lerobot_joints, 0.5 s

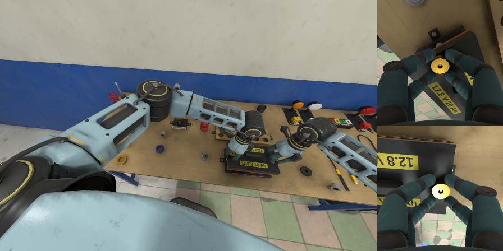R joints 55 61 -69 107 -108 85 -63, 444 -276 907, 0 0 -100, 28 -96 0, 12, tips 19 -14 131, 19 14 131, -19 14 131, -19 -14 131. L joints 81 -2 -102 79 -97 77 64, 406 -94 906, 0 -1 -100, 95 -32 0, 12, tips 19 14 131, 19 -14 131, -19 -14 131, -19 14 131. Torso joints 757. Base. Camera 123 21 1447, 55 19 -81, 32 -95 0
{"right_j1.pos": 55.4, "right_j2.pos": 61.0, "right_j3.pos": -69.4, "right_j4.pos": 106.7, "right_j5.pos": -108.4, "right_j6.pos": 85.0, "right_j7.pos": -62.7, "right_grip.pos": 10, "right_thumb_x.pos": 18.7, "right_thumb_y.pos": -14.0, "right_thumb_z.pos": 131.1, "right_index_x.pos": 18.6, "right_index_y.pos": 13.8, "right_index_z.pos": 131.0, "right_middle_x.pos": -18.6, "right_middle_y.pos": 14.4, "right_middle_z.pos": 131.3, "right_ring_x.pos": -18.6, "right_ring_y.pos": -14.2, "right_ring_z.pos": 131.5, "left_j1.pos": 81.2, "left_j2.pos": -2.0, "left_j3.pos": -101.8, "left_j4.pos": 79.2, "left_j5.pos": -96.9, "left_j6.pos": 76.7, "left_j7.pos": 64.4, "left_grip.pos": 11, "left_thumb_x.pos": 18.6, "left_thumb_y.pos": 14.0, "left_thumb_z.pos": 131.1, "left_index_x.pos": 18.6, "left_index_y.pos": -14.2, "left_index_z.pos": 130.9, "left_middle_x.pos": -18.6, "left_middle_y.pos": -14.2, "left_middle_z.pos": 131.0, "left_ring_x.pos": -18.6, "left_ring_y.pos": 14.3, "left_ring_z.pos": 131.3, "t1.pos": 757.0, "forward.pos": 0.0, "left.pos": 0.0, "turn_left.pos": 0.0}

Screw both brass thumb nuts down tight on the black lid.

{"right_j1.pos": 55.1, "right_j2.pos": 61.0, "right_j3.pos": -68.9, "right_j4.pos": 106.3, "right_j5.pos": -108.3, "right_j6.pos": 85.1, "right_j7.pos": -57.5, "right_grip.pos": 0, "right_thumb_x.pos": 18.7, "right_thumb_y.pos": -5.7, "right_thumb_z.pos": 131.2, "right_index_x.pos": 18.6, "right_index_y.pos": 6.0, "right_index_z.pos": 131.0, "right_middle_x.pos": -18.6, "right_middle_y.pos": 5.5, "right_middle_z.pos": 131.3, "right_ring_x.pos": -18.6, "right_ring_y.pos": -4.7, "right_ring_z.pos": 131.6, "left_j1.pos": 81.3, "left_j2.pos": -2.0, "left_j3.pos": -102.0, "left_j4.pos": 79.3, "left_j5.pos": -96.7, "left_j6.pos": 76.6, "left_j7.pos": 59.0, "left_grip.pos": 0, "left_thumb_x.pos": 18.6, "left_thumb_y.pos": 5.6, "left_thumb_z.pos": 131.2, "left_index_x.pos": 18.6, "left_index_y.pos": -6.3, "left_index_z.pos": 131.0, "left_middle_x.pos": -18.6, "left_middle_y.pos": -6.3, "left_middle_z.pos": 131.0, "left_ring_x.pos": -18.6, "left_ring_y.pos": 5.4, "left_ring_z.pos": 131.3, "t1.pos": 757.0, "forward.pos": 0.0, "left.pos": -0.1, "turn_left.pos": 0.0}
